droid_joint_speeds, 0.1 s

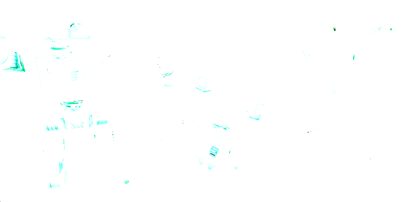R joints 123 5 -94 92 -57 89 -95, 340 28 1101, 0 0 -100, 0 -100 0, 94. L joints 126 72 -119 107 -103 112 -30, 379 496 1033, -9 51 -86, 85 49 20, 5. Torso joints 363. Camera 1081 143 1381, -86 27 -43, 28 96 3

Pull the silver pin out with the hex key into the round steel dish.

[0.00, 0.00, 0.00, 0.00, 0.00, 0.00, 0.00, 0.00, 0.17, 0.65, 0.05, 0.04, -0.60, -0.06, -1.11, 1.00, 0.000]
